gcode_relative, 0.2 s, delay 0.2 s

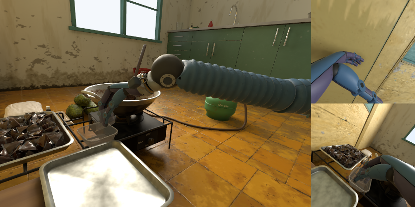R 832 -552 285, 39 13 -91, 80 -53 26, 0, tips 23 36 144, 23 52 143, 6 51 142, -11 50 137. L 843 -121 566, 84 -41 -35, -48 -87 -11, 116, tips 15 27 139, 23 -111 142, 6 -111 142, -11 -111 137. Camera 666 -145 487, 5 -95 -31, -99 -8 8

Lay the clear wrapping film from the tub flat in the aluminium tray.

T1 G91 G1 X-10.0 Y34.3 Z-3.9 A-5.6 B-4.9 C1.1 S0.0
